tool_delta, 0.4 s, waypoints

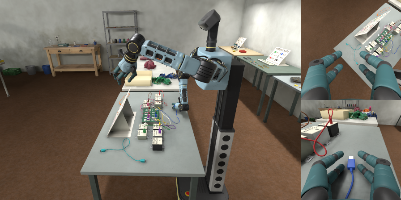R 245 861 1696, -25 34 91, 96 0 26, 32, tips 19 -24 131, 19 24 131, -19 24 131, -19 -24 131. L -145 293 879, -38 83 42, 74 0 67, 40, tips 19 28 131, 19 -28 131, -19 -28 131, -19 28 131. Base. Camera 888, -1 43 90, 100 2 0

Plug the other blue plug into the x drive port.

R499500500500500500488t500507500i500493500m500493500r500506500 L500500500500500500499t500500500m500500500r500500500 B500500500
